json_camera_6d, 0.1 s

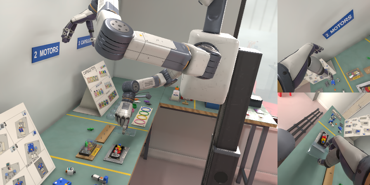R -70 188 1399, -13 94 31, -17 28 -94, 28, tips 15 17 124, 15 74 125, 6 45 63, -10 43 56, -22 42 51. L -240 -209 1132, -13 94 30, 97 18 -14, 96, tips 15 12 123, 21 -106 124, 4 -106 125, -13 -107 122, -28 -104 102. Camera 688, 13 -94 -30
{"right": {"position": [-0.070, 0.188, 1.399], "rotation": [0.977, 0.177, -0.121, -0.168, 0.282, -0.944], "gripper": 0.028, "thumb": [0.015, 0.017, 0.124], "index": [0.015, 0.074, 0.125], "middle": [0.006, 0.045, 0.063], "ring": [-0.010, 0.043, 0.056], "little": [-0.022, 0.042, 0.051]}, "left": {"position": [-0.240, -0.209, 1.132], "rotation": [0.190, -0.273, 0.943, 0.973, 0.181, -0.144], "gripper": 0.096, "thumb": [0.015, 0.012, 0.123], "index": [0.021, -0.106, 0.124], "middle": [0.004, -0.106, 0.125], "ring": [-0.013, -0.107, 0.122], "little": [-0.028, -0.104, 0.102]}}

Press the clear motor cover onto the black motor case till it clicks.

{"right": {"position": [-0.072, 0.191, 1.388], "rotation": [0.991, 0.129, 0.037, -0.004, 0.307, -0.952], "gripper": 0.012, "thumb": [0.016, 0.032, 0.122], "index": [0.017, 0.060, 0.122], "middle": [0.006, 0.045, 0.062], "ring": [-0.010, 0.043, 0.055], "little": [-0.021, 0.042, 0.051]}, "left": {"position": [-0.240, -0.209, 1.132], "rotation": [0.191, -0.274, 0.943, 0.973, 0.181, -0.144], "gripper": 0.096, "thumb": [0.015, 0.012, 0.123], "index": [0.021, -0.106, 0.124], "middle": [0.004, -0.106, 0.125], "ring": [-0.013, -0.107, 0.122], "little": [-0.028, -0.104, 0.102]}}
